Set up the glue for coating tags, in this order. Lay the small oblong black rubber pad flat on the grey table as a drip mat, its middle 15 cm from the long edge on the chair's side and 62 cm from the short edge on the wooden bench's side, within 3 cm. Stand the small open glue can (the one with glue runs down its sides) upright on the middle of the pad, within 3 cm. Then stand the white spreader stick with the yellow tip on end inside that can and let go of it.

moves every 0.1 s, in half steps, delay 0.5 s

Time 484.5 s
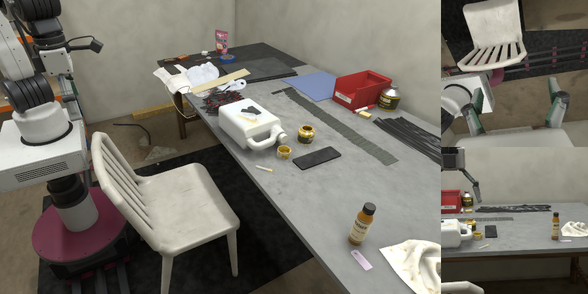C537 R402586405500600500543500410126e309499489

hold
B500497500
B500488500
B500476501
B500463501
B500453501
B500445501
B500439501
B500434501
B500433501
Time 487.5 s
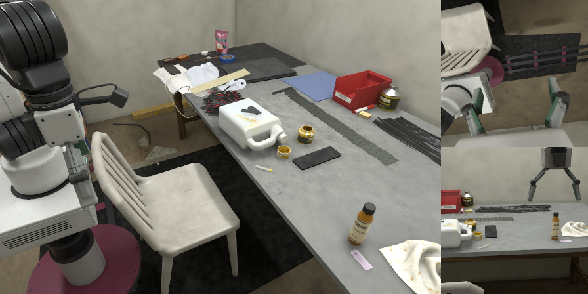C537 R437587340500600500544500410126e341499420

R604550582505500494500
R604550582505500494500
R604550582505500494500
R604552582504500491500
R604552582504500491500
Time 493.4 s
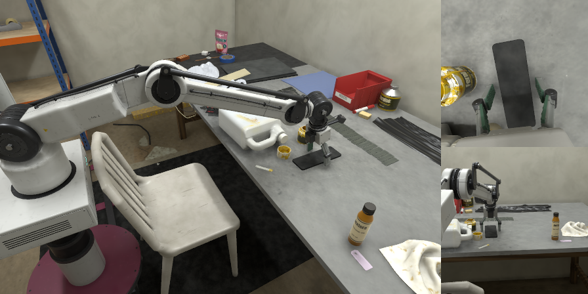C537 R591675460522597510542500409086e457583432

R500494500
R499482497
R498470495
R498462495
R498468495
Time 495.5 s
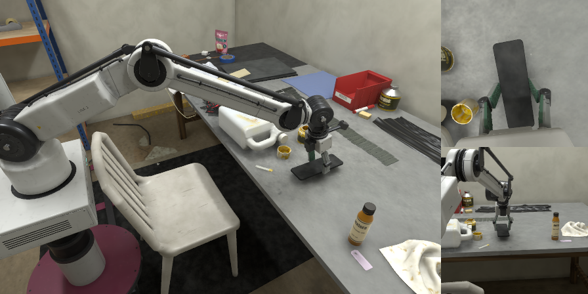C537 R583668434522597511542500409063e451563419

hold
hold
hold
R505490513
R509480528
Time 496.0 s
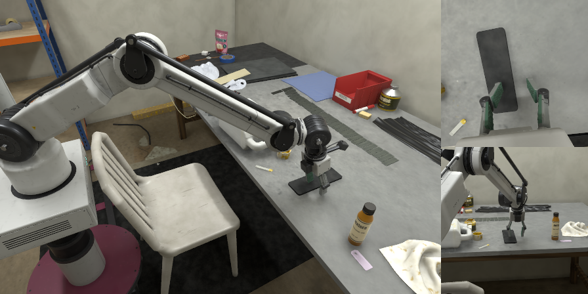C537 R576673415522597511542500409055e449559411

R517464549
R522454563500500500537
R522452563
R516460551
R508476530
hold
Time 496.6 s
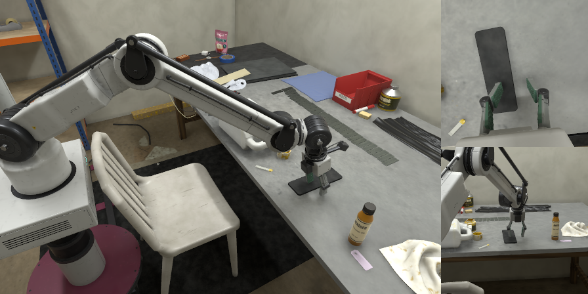C537 R577671418522597510542500409055e449559413

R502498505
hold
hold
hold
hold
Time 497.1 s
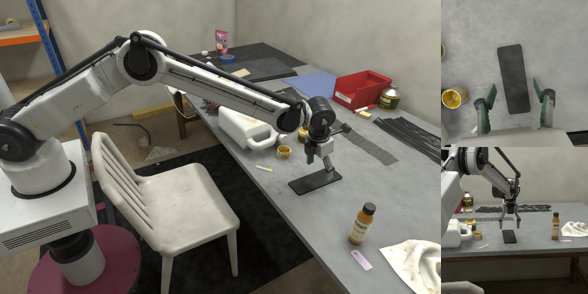C537 R581663428522597510542500409092e449559417

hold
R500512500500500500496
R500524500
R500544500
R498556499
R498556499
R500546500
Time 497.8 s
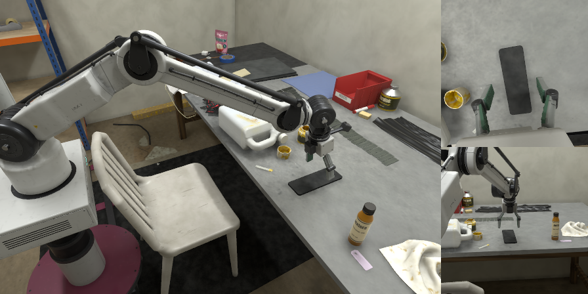C537 R581663428522597510542500409092e449559417

R500528500
R500516500
hold
hold
R500500500500500500467
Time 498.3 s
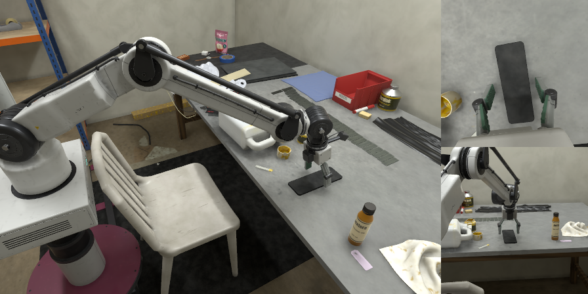C537 R581673428522597510542500409088e452564417

hold
hold
hold
hold
hold
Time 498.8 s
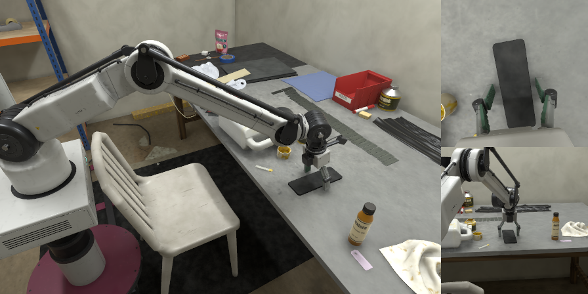C537 R581675428522597510542500409086e452565417

R500498500
R501488498
R499476497
R498466495
R498466495
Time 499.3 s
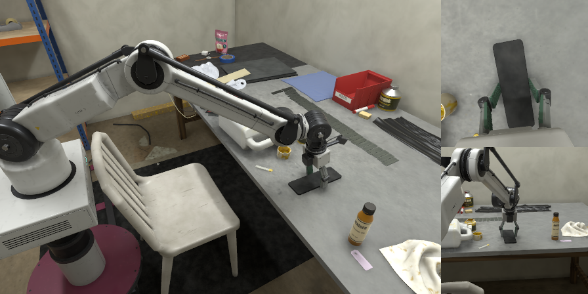C537 R581675428522597511542500409063e452565417

R500474496
hold
hold
hold
hold
R492498483
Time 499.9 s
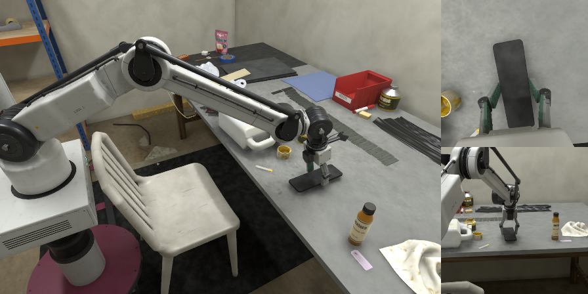C537 R581671428522597510542500409063e451563417

R484498462
R478508437
R474522427
R481534441
R488536464
R496526485
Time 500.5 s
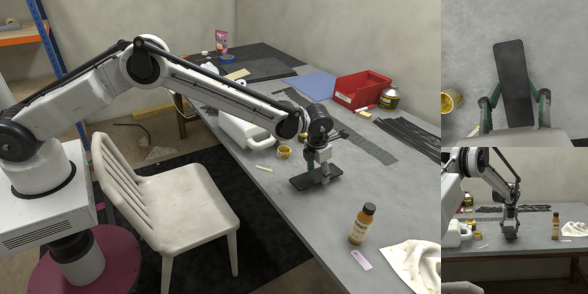C537 R580669425522597510542500409063e450560415

hold
hold
hold
R500500500498500499521
R499496502
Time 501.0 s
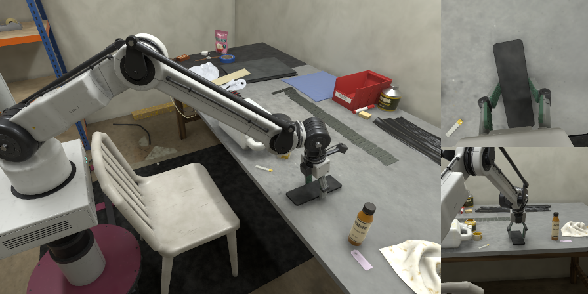C537 R576675415522597511542500409063e450560411

R501488513
R504476530
R507468562501498498500
R510464590501498498516
R510468614501496498500
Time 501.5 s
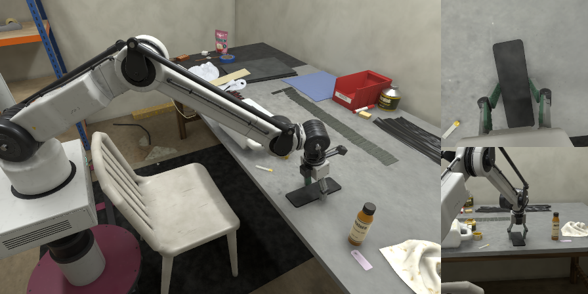C537 R576675414522597510542500409076e450560411

R510470625
R508472629503496499500
R508474629
R505474630
R503476631501498498500
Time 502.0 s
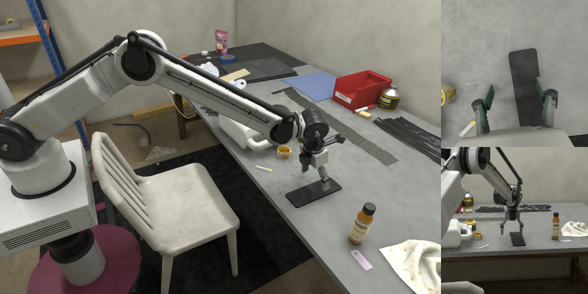C537 R577669428523597510543499410100e449558417

R498474631
R497476628502498496500
R495476627
R492478619501496498500
R492480600
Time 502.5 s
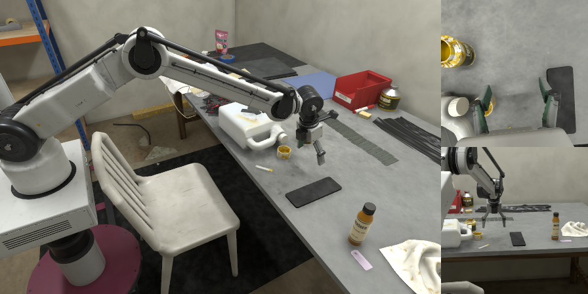C537 R579663456523597512545500411101e448560429

R493486574501498498500
R496490542
hold
hold
hold
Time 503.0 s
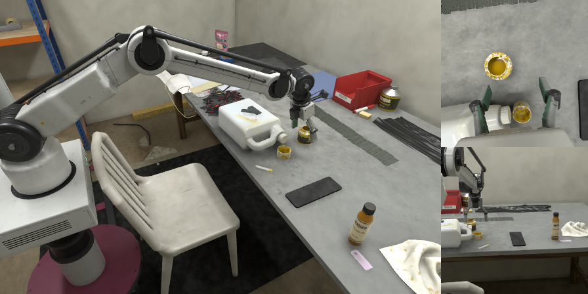C537 R579658482524596512547500412101e447562441

R509514504500500500496
R520530509
R536554516
R547570521
R542570519
R529560513
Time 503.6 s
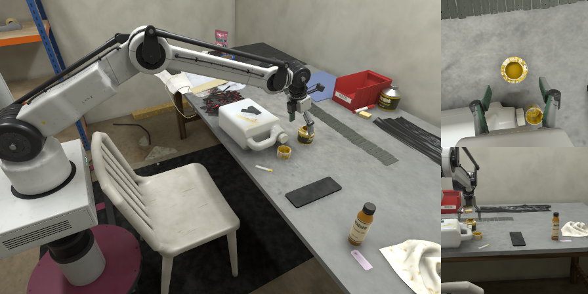C537 R578657487524596513547500412101e447563443

R513538506
R505520502
hold
hold
R500502500500500500460
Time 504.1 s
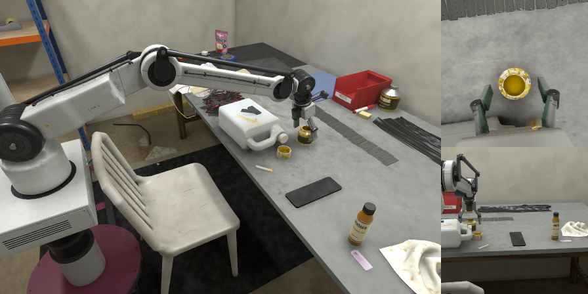C537 R586669490524596512547500412097e453582445

R500500500500500500460
R500500500500500500460
R500500500500500500466
hold
hold
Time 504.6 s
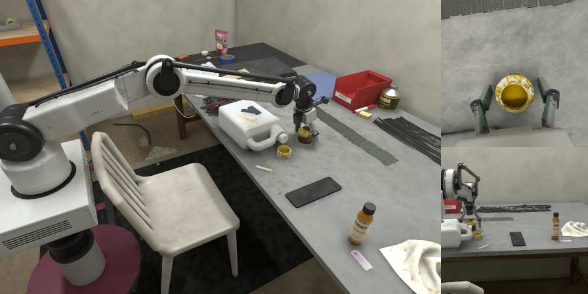C537 R587673491524596512547500412097e453584446

R500498500
R500488500
R500476500
R500466500
R500464500
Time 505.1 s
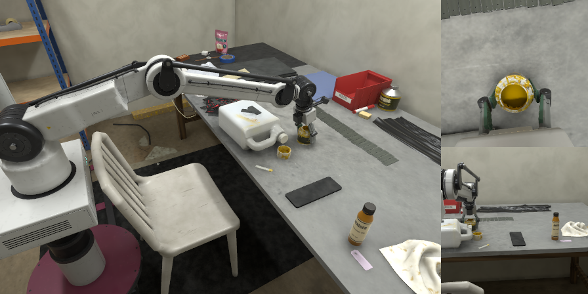C537 R587673491524596512547500412064e453584446

R500474500
hold
hold
R500498500
hold
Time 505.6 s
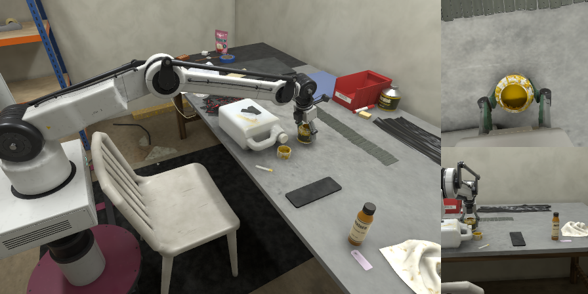C537 R587669491524596512547500412064e453582445

hold
R496498479
R494498456
R489496416
R487494391502502501500
R484494370502504501500
R484494361500506500500
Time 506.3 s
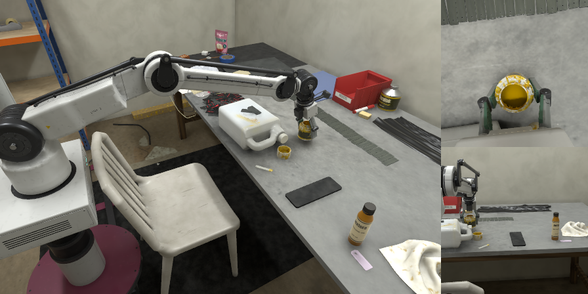C537 R587667491524596512547500412064e453580445

R483494358499506502500
R480494359499508502500
R481494358499508502500
R481494358500508500500
R483496358500506500500
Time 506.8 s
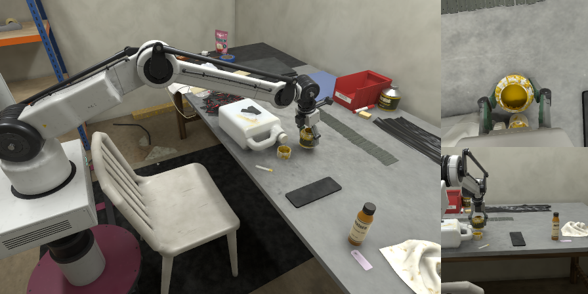C537 R584666471525596513546500411064e451567434

R482500360500506500500
R483510367
R483520381497504501500
R488530415
R492534450
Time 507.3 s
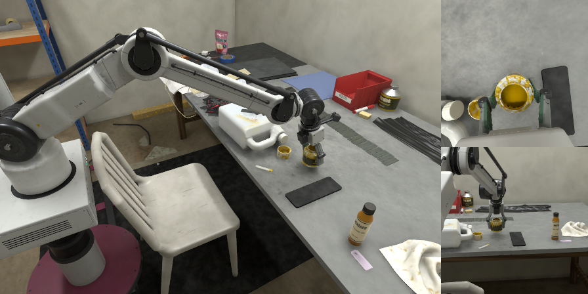C537 R580665441526596512541500409064e448557421

R496524479
R499512493
hold
hold
R500500500500500500531
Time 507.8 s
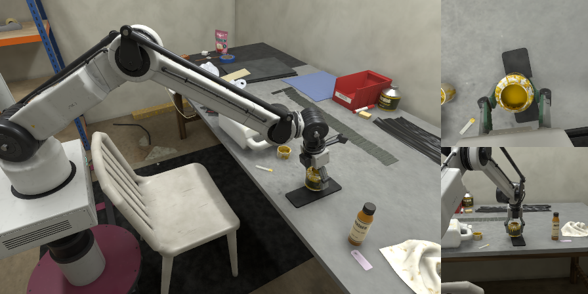C537 R577668417526596511538500408064e447555412

R497498501500502500500
R489498500502506496500
R478500501504510491500
R457500503507516484500
R439500508508522477500
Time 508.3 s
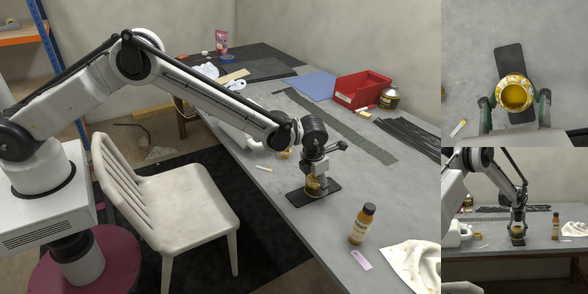C537 R576671415526596510538500408065e448556411

R423498520508526473500
R415496534507528470500
R412494548507530470500
R411490556507530470460
R415490567505530469460
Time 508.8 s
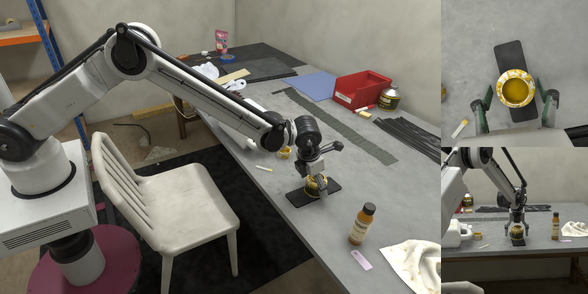C537 R572671415532594511532500405096e443549411

R419490569502530470460
R422490570501530470460
R425490569499530469470
R428490567499530469500
R432490564498528471500
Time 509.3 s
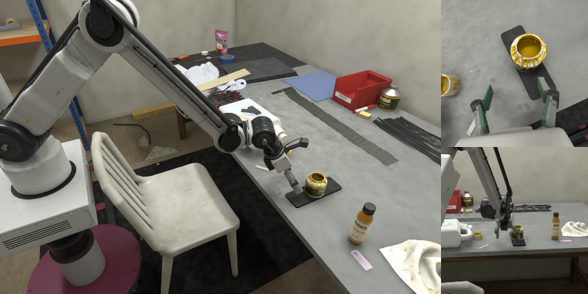C537 R554670424554584506511500401091e432534417

R443490553497522477500
R457492542497516483500
R476496524498510490500
hold
hold
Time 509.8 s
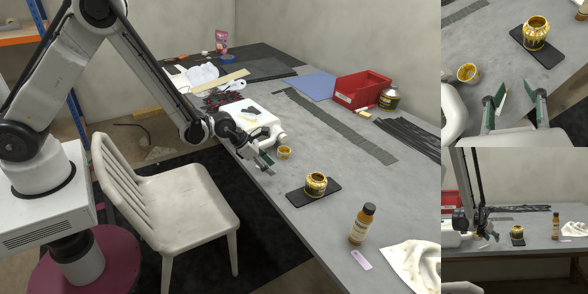C537 R538668438572569491488500401043e427531431

R500500500
hold
hold
R497512497500502500497
R496524494500504500500
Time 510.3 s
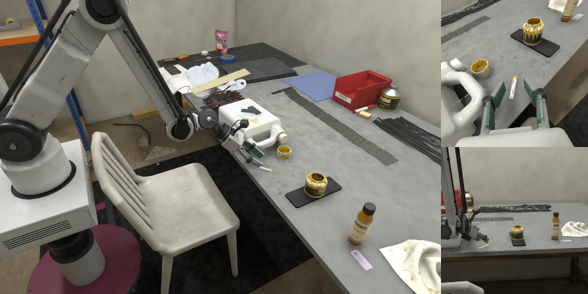C537 R531666445577561483479500402043e425531437

R496538498
R500544504500504500500
R503538508
R503530508
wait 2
R500504500
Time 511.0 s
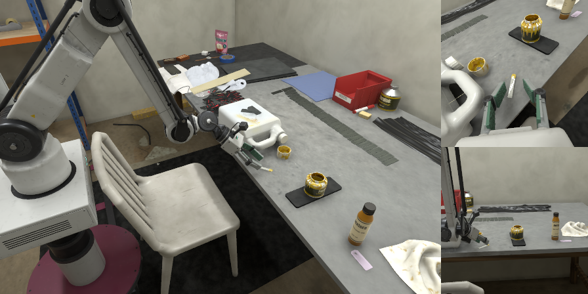C537 R530670445577561482477500403040e427534438

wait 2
R500504500499502502490
R500504500499502502490
R500504500501500503490
R501504498499500502473
hold
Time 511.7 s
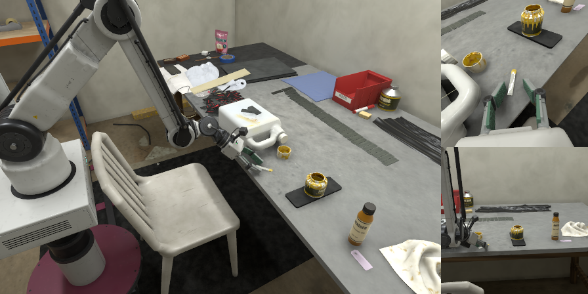C537 R530675446577561481476500403040e431538440

R502504501
hold
hold
R501498498
R499490497
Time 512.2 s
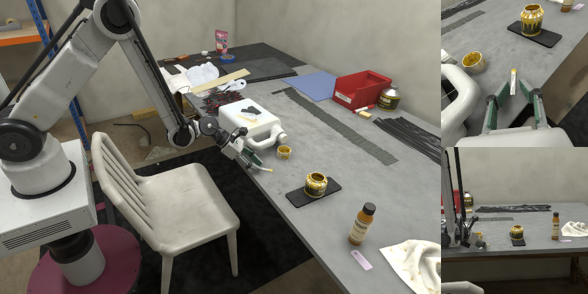C537 R530675446577561481476500403018e431538440

R500478496
R500466496
R500462496
R501466498
R502476501
hold
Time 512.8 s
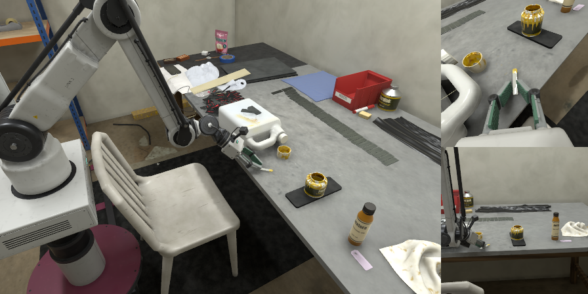C537 R530674446576562481476499403012e430537440

hold
R500500500
hold
hold
R508494493503504503500
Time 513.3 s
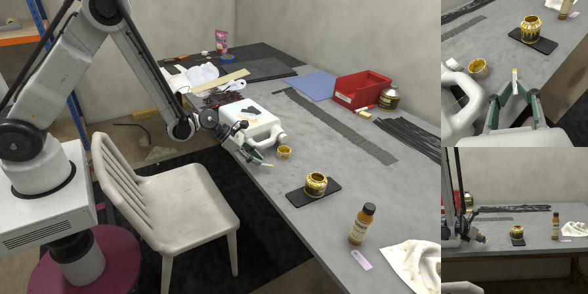C537 R531667445576562481476499403012e426532438

R517486486503508508500
R529476476505514518500
R535470470507520523500
R539466467508524526500
R538466469510526526500
R535468472512526527500
R533468471512526527500
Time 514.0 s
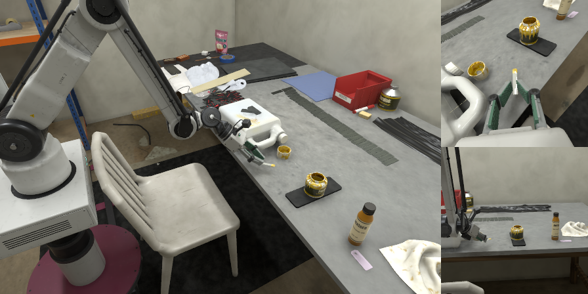C537 R532666444574564479473500404012e425531437

R532470473515524526500
R531472475515526526500
R530472476517526525500
R530474476517526525500
R530474478517526525500
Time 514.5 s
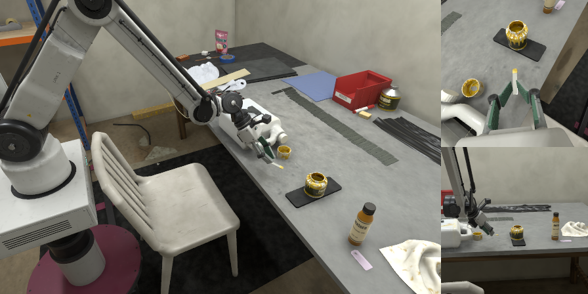C537 R541659437554580473455500411012e422527432

R530474476518526523500
R530474478521524522500
R530472478521524522500
R530474478521526521500
R531474479521526521500
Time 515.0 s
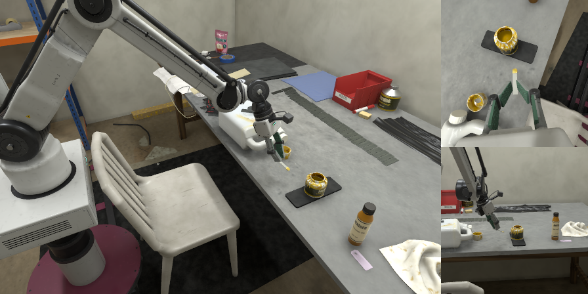C537 R547653431532592475439500421012e425529427

R531476479524526520500
R531474479524526520500
R531474479525526518500
R533476480526526516500
R533476480528526515500
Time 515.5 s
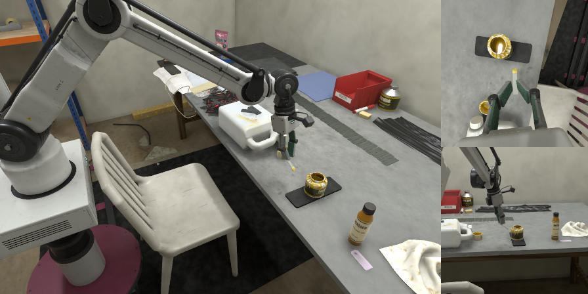C537 R553647427512598486425500434012e432535422

R534478478528526515500
R536478479528526515500
R537480477529526513500
R538482478530526511500
R539484476528526510500
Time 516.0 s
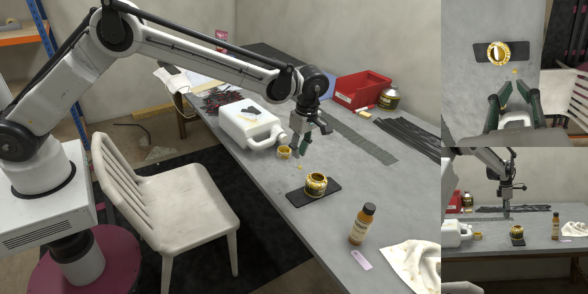C537 R560641422498600503413500450012e440544416

R540492479529526509500
R540502479529526509500
R537518481532526508500
R532534483531524505500
R522550490527520503500
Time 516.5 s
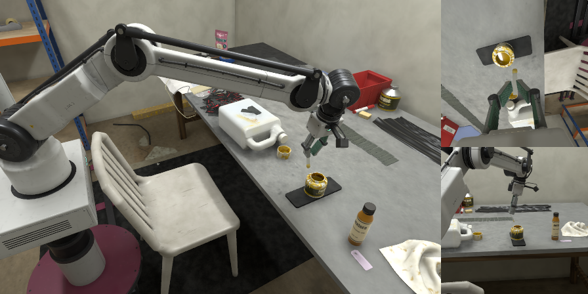C537 R568637418491596525405500467012e448556408

R514560493519516502500
R507564499513510501500
R503564499
R500558500
R500550500
